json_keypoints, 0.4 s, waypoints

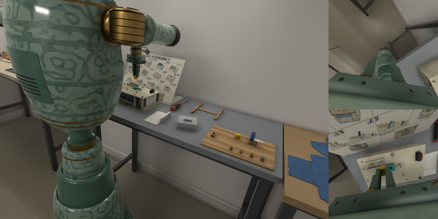R 449 42 1028, 0 -1 -100, -6 -100 1, 13. L 254 388 1023, 0 0 -100, 61 -79 0, 38. Base. Camera -461 -666 1332, 80 43 -42, 50 -86 7
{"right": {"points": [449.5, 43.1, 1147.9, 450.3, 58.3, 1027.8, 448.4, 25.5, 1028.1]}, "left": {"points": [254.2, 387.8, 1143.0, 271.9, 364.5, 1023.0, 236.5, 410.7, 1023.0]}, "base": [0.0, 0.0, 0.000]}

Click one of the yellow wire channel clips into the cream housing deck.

{"right": {"points": [456.5, 89.1, 1128.9, 457.1, 98.9, 1008.9, 455.7, 79.0, 1008.9]}, "left": {"points": [254.0, 387.5, 1143.2, 271.7, 364.1, 1023.2, 236.4, 410.3, 1023.1]}}
